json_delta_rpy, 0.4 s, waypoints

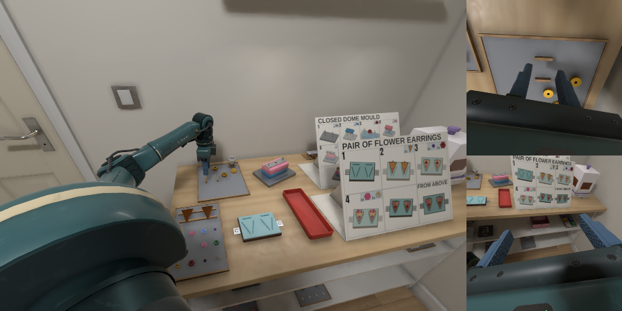R 299 -342 1128, 77 54 -34, 63 -67 38, 110. L 434 550 868, -2 1 -100, 71 70 -1, 39. Base. Head 44 31. Camera 94 63 1285, 62 60 -51, 70 -72 0

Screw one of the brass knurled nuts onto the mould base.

{"right": {"position": {"x": 0.0, "y": -0.4, "z": 0.1}}, "left": {"position": {"x": 75.4, "y": 34.7, "z": -12.2}, "rotation": {"roll": -0.5, "pitch": -1.0, "yaw": 13.5}}, "head": {"pan": -0.1, "tilt": 0.0}}
